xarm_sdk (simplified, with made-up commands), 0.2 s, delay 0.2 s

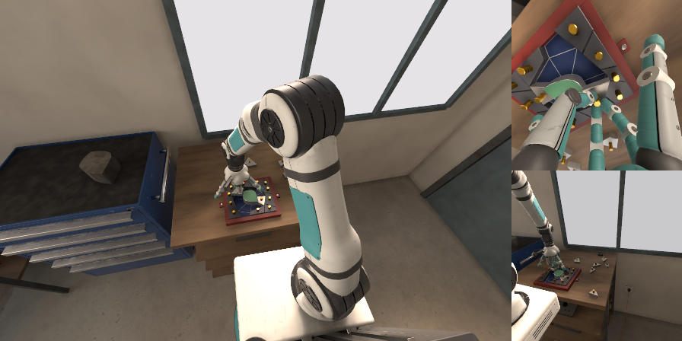R 494 180 77, 0 1 -100, 100 3 0, 6, tips 0 -11 146, 99 -32 140, 7 9 147, -6 8 146, -100 -33 140. Base. Camera 17 177 804, 61 -10 -79, -16 -99 0
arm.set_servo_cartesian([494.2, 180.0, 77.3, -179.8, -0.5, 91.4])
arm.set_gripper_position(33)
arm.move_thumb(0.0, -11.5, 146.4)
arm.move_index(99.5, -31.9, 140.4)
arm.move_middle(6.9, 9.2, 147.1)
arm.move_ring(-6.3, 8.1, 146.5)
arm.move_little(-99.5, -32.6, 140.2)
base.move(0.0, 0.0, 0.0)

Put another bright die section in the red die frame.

arm.set_servo_cartesian([492.9, 176.8, 72.9, -179.9, -1.2, 92.7])
arm.set_gripper_position(0)
arm.move_thumb(0.0, 4.3, 136.5)
arm.move_index(99.5, -31.8, 140.6)
arm.move_middle(-2.1, -4.8, 137.1)
arm.move_ring(2.7, -0.9, 138.5)
arm.move_little(-99.7, -32.7, 140.4)
base.move(0.0, 0.1, 0.0)
